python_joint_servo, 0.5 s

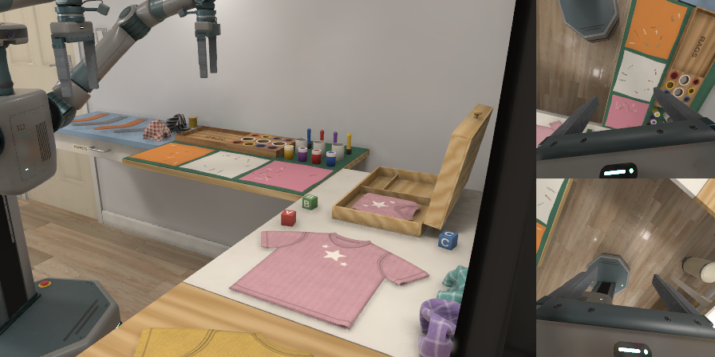R joints 152 36 -106 104 -38 100 -114, 403 -171 366, 0 0 -100, 0 -100 0, 128. L joints 141 25 -128 62 -46 102 -153, 636 273 356, 0 0 -100, 0 100 0, 128. Torso joints 466. Base. Camera 1049 -1342 549, -12 93 -33, 99 13 -1
right.servo_j([2.646, 0.620, -1.853, 1.816, -0.655, 1.746, -1.991])
right.gripper.move(0.128)
left.servo_j([2.462, 0.436, -2.229, 1.087, -0.796, 1.787, -2.674])
left.gripper.move(0.128)
torso.move(0.466)
base.move(0.000, 0.000, 0.000)

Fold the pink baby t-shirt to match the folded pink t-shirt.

right.servo_j([2.645, 0.622, -1.853, 1.816, -0.655, 1.746, -1.991])
left.servo_j([2.462, 0.434, -2.229, 1.087, -0.796, 1.789, -2.673])
base.move(0.103, -0.010, -0.188)
